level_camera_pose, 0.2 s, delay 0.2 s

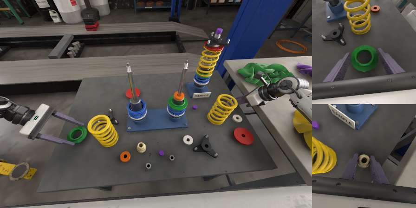R 407 532 424, -27 87 41, 83 0 55, 36. L -361 528 241, 71 71 -5, -7 0 -100, 83. Base. Head -3 52. Camera 1280, 0 79 61, 100 0 0
R602633356473587541583500555036 L410632310571571495493500400083 B500500500 E500500

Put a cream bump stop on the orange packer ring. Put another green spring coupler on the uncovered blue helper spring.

R598611356471587539580500560017 L414610313571571495493500400074
